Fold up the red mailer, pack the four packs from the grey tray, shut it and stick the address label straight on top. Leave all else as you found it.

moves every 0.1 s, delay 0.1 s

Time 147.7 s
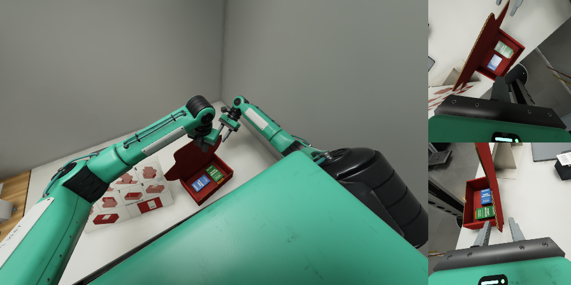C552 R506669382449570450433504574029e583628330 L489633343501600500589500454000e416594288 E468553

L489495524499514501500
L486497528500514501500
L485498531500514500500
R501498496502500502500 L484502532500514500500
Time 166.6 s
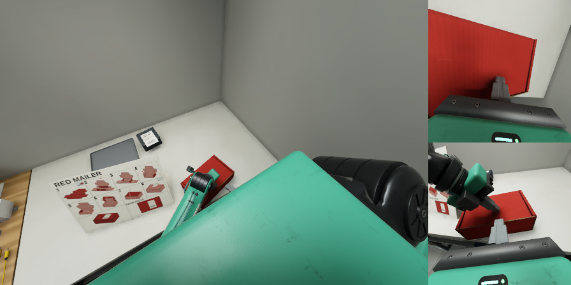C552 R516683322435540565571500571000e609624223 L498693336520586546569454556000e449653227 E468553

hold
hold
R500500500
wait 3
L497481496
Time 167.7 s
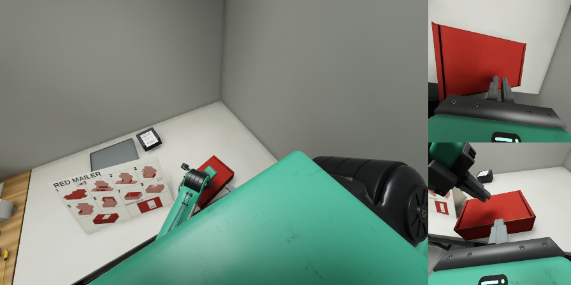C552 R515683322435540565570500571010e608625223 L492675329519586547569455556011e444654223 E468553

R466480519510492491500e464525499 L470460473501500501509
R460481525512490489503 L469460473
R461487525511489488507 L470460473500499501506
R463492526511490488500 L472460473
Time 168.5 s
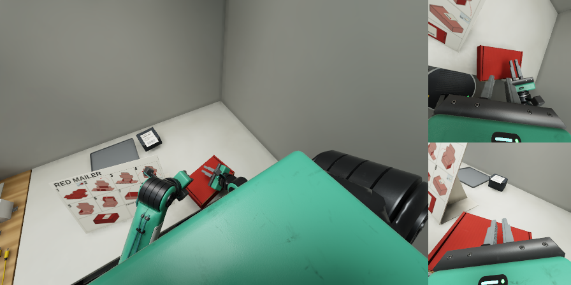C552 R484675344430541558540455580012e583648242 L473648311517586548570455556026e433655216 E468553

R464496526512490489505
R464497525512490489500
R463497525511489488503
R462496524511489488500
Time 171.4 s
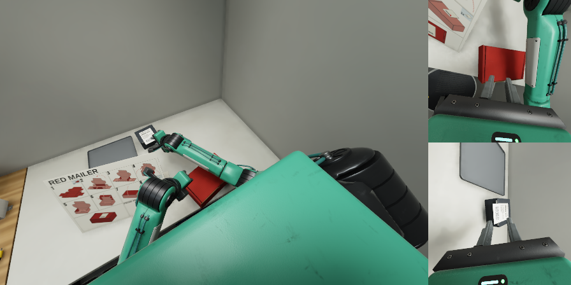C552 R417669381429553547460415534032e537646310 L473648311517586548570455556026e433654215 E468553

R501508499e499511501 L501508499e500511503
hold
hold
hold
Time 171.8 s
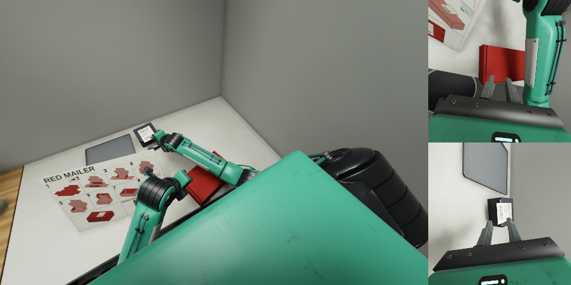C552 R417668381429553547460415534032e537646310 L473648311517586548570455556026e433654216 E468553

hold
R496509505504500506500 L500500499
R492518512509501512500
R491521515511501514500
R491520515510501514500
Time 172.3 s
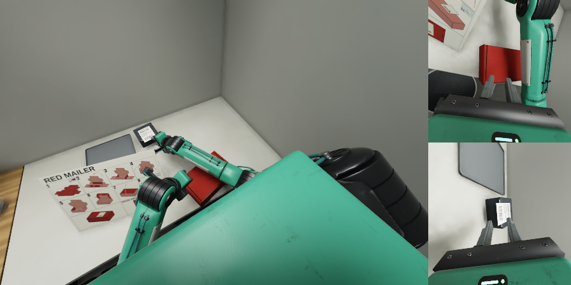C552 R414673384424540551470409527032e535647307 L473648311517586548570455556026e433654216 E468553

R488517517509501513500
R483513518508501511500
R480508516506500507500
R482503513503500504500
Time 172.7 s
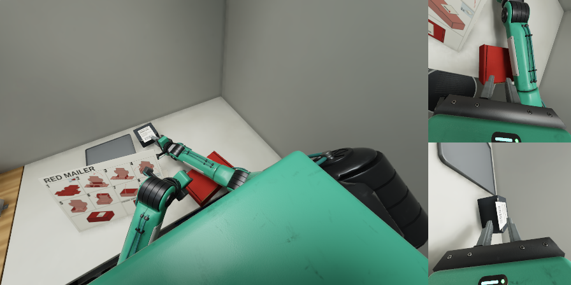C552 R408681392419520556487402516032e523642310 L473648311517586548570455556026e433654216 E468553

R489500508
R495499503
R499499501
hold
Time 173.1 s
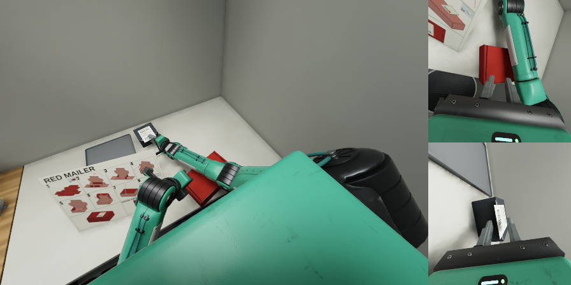C552 R403681395419517556489402514032e518639313 L473648311517586548570455556026e433654215 E468553

hold
R500499499500500500468
hold
hold
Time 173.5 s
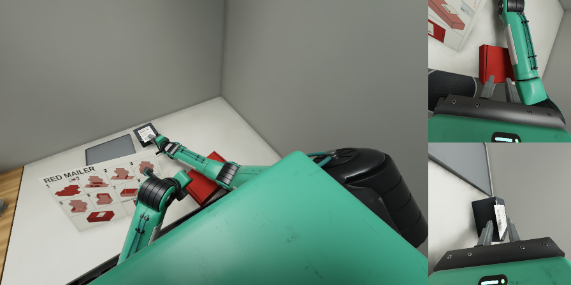C552 R403681396419517556489402514020e518639313 L473648311517586548570455556026e433654215 E468553

hold
R502500498
R507490494
R513477490
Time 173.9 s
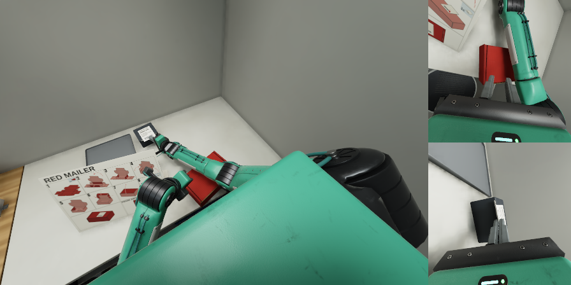C552 R403680395419517556489402514000e520640312 L473648311517586548570455556026e433654215 E468553

R517462487
R517452487
R522457486
R530467483500499500500
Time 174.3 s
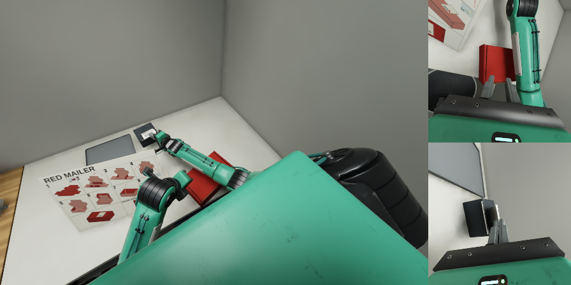C552 R409666391419517556489402515000e530645308 L473648311517586548570455556026e433654216 E468553

R539481478e544511488
R546492475501498501500e549510485
R548498474501497501500e552506485
R549499474e553502486
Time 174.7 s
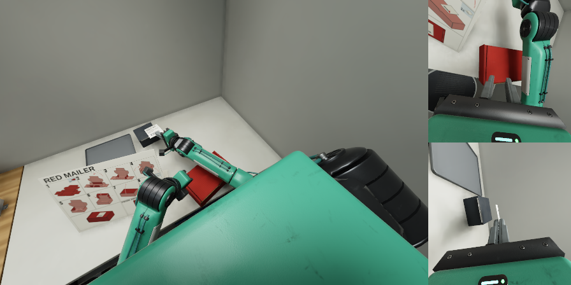C552 R428657381418517555489402514000e556651301 L473648311517586548570455556026e433654216 E468553

R547499474500498500500e552499485
R547500473500498500500e552496484
R548500473500498501500e552493483
R547500472500498501500
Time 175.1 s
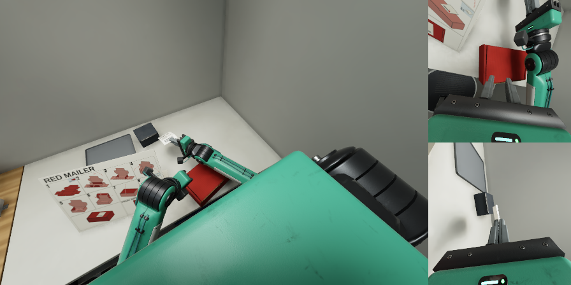C552 R449657370417518552488402514000e578649293 L473648311517586548570455556026e433654216 E468553

R547501471501498500500
R547502470501498500500 L500500501499500500500
R546502470500498501500 L504503516495499502500
R545502470500498501500 L509506532492498503500
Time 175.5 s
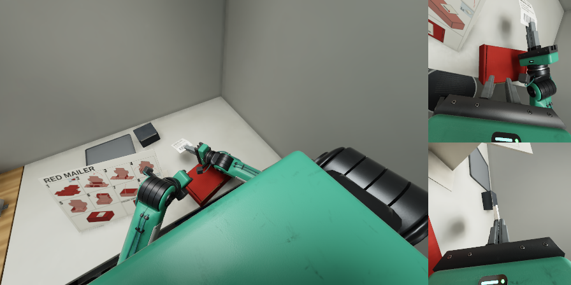C552 R470657358415517550488402513000e600642284 L473648313517587547570456557026e434654220 E468553

R545503470500498500500 L511507540490498504500
R545503469500498500500 L511507540489499504500
R544502468500498500500 L511507539489499504500e507480552
R543502467501498500500 L511507537490499504500e491474555
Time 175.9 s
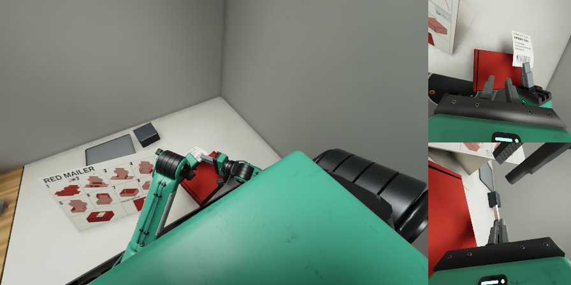C552 R490658345414518547487402514000e619630272 L477652330511594532570470564026e440647242 E468553

R542502468501498500500 L510510536490499504500e489470553
R538502472500498501500 L509514536490498504500e492468549
R524502482 L509518533491498503500e493468543
R510501492 L508521527493499502500e499474532
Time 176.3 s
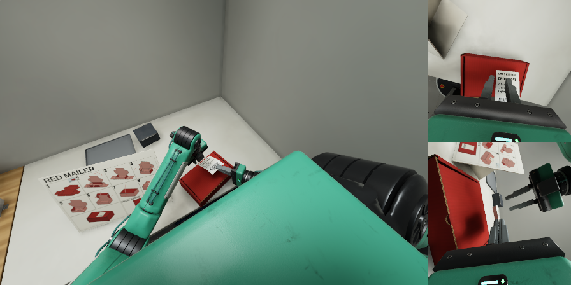C552 R507659333412517545487402513000e631617264 L482658347504598517570485570026e436634264 E468553

R502500497 L504515516496500501500
L501507506499500500500
L500501500
hold
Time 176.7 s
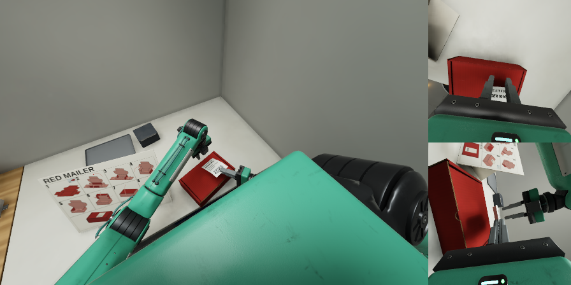C552 R508660332412517545488402513000e631616263 L483663353502599511570491571026e437630268 E468553

hold
hold
R489516505
R480532510500499500500 L500502498499500500500
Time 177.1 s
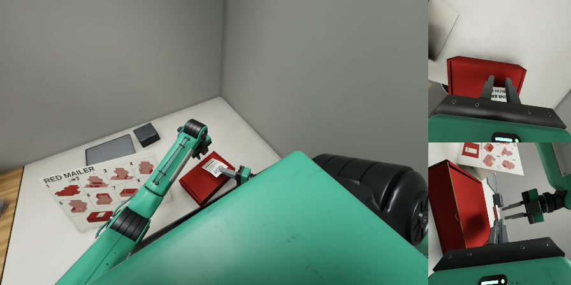C552 R508660332412517545488402513000e629619264 L483663353502599512570490571026e437630268 E468553

R485533506 L504516494496500501500e498496504
R497526499 L507531489493500501500e499496505
R503521495 L508535487492500501500e499494506
R503516495 L507531489493500501500e502495506
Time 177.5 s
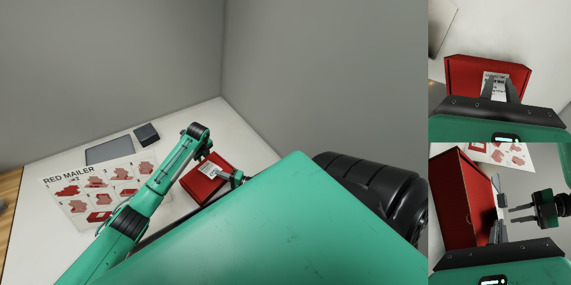C552 R503674334412517544488402513000e624625266 L486673350501600504570496572026e437629269 E468553

R502509497 L504523493e504498503
L502517496499500500500e501499501
R499499499 L500508498e499498502
L499505498e499499501
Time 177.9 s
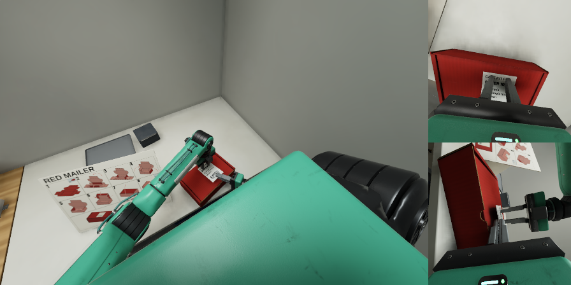C552 R504678334412517544488402513000e623626267 L487681349500600500570500572026e437628271 E468553

hold
hold
R499497499500499500512 L499504498
R500495498 L499502498
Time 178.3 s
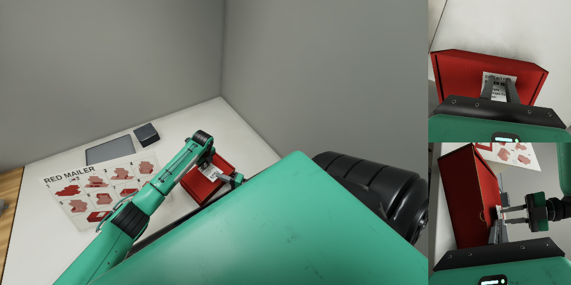C552 R504678334412517544488402513000e623626267 L487681349499600500570501572026e436627271 E468553

R504495496
R511496491
R520498482e514484490
R525502476500500499494e516481486
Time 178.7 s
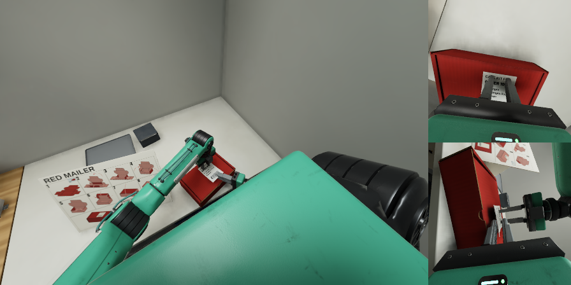C552 R507676331412517544488402513012e627622264 L487681348500600500570500572026e436628271 E468553

R518513481497500494500
R507522491495499490491 L500502497
R497520502496499492500 L507502490
R492511508498500495500 L516503482
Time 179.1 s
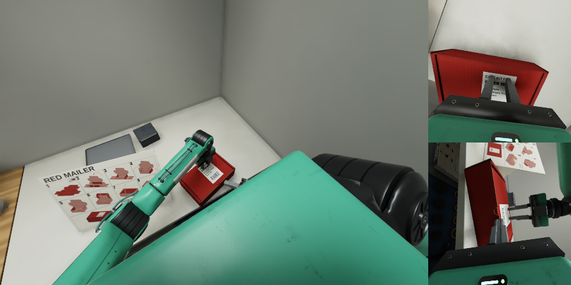C552 R513681325413526542480404517000e629618263 L487681349499600500570500572026e436628271 E468553

R494504505 L521503477e501503496
R496501501 L522503476e499501499
L521503477e503504496
L521503477e503504497
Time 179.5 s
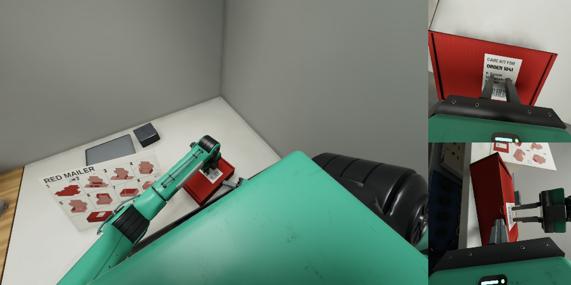C552 R511685327414530542475405519000e628620265 L496682340499600501569500572026e437630269 E468553

L522503477e501500500
L520503478e503501499
L513503485
hold
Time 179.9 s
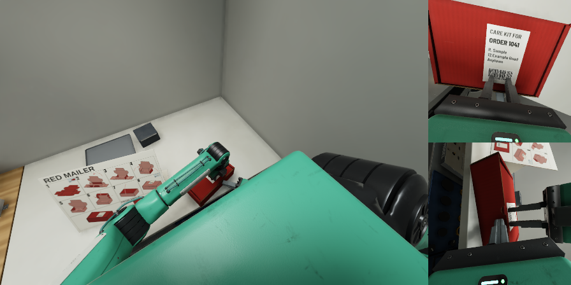C552 R511685327414531542475405519000e628620265 L503682333499600501569500572026e437630268 E468553

hold
hold
L500490498
R498499500 L498477498499500499503
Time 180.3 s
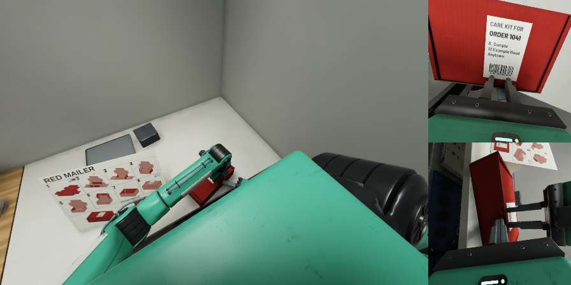C552 R511685327414530542475405519000e628620265 L505682331499600500570501572026e437630268 E468553

R495499502 L492464497502500499500
R491500503 L485460492504501499508
R488500505 L476466484507501498500
R487499507 L468475478510501497508e457506481
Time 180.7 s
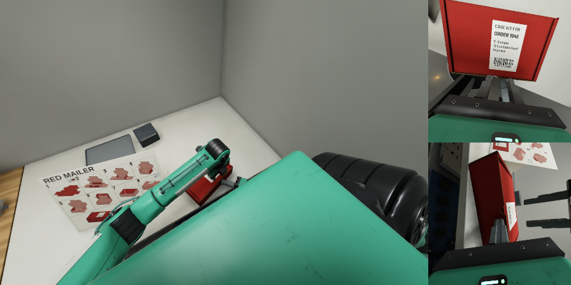C552 R508685329414530542476405519000e626623267 L501667329501600504570497571037e428630266 E468553

R488499506 L465480474512501497500e453507475
R492498503 L465481473512501497507e455506472
R507495494 L466481473512501497500e457504470
R520490486500500500518 L466481474512501497508e458501468
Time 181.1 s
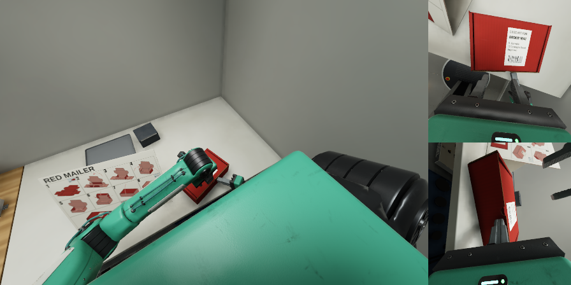C552 R505685331414530542475405519000e625625269 L488659319505598519571483569052e414632257 E468553

R522482483 L466481473511501498500e459499466
R515474484500500500531 L468482475511500498500e462497466
R507471488 L480488484507500498500
R503470491500500500522
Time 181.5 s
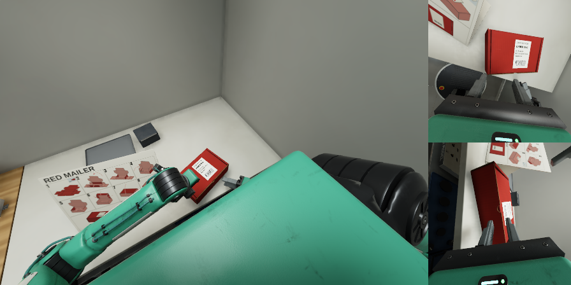C552 R513676325414531541475405519039e633614263 L473650308509592538571467563060e393632241 E468553

R501471492
R501473492 L501500500
R501482494
hold
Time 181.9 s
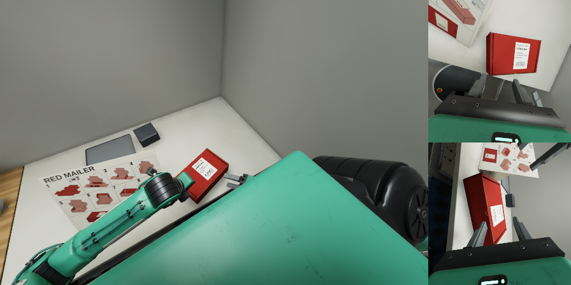C552 R514664322414531541475405519060e636609259 L472650307510592538571467563060e393632241 E468553

hold
hold
hold
hold
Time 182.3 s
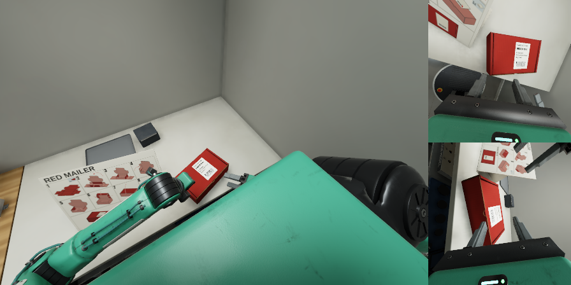C552 R514663322414531542475405519060e636609260 L472650307510592538571467563060e394632241 E468553

hold
hold
hold
hold
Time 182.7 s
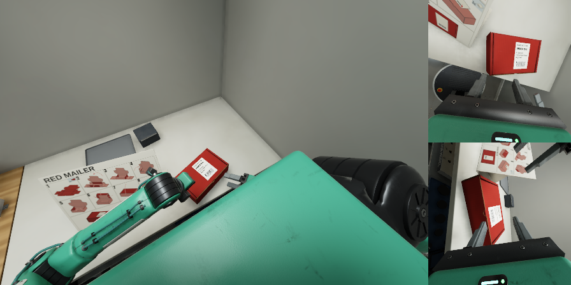C552 R514663322414531542475405519060e636609260 L472650307510592538571467563060e394632241 E468553

hold
hold
hold
hold
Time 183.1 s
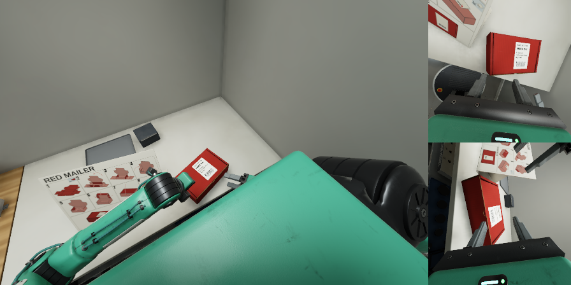C552 R514663322414531542475405519060e636609260 L472650307510592538571467563060e394632241 E468553

done
